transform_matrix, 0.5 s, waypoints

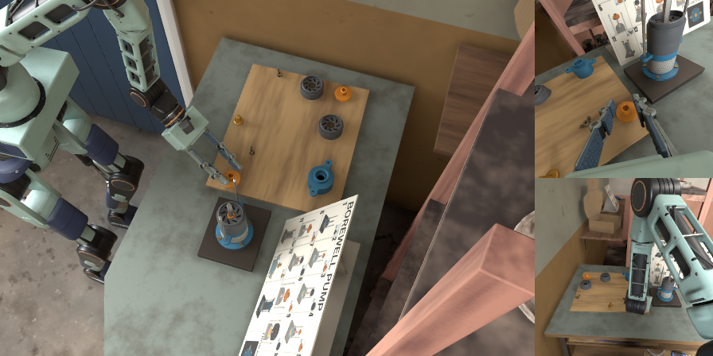R 523 33 856, 74 -28 -62, -36 -93 -1, 39. Base. Camera 799 -537 2054, -13 43 -89, 97 25 -2
matrix: 0.571 -0.363 0.736 0.523 -0.229 -0.932 -0.282 0.033 0.788 -0.007 -0.615 0.856; gripper: 0.039
base: 0.000 0.000 0.000

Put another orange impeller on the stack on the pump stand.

matrix: 0.572 -0.362 0.736 0.523 -0.229 -0.932 -0.281 0.033 0.788 -0.008 -0.616 0.845; gripper: 0.013
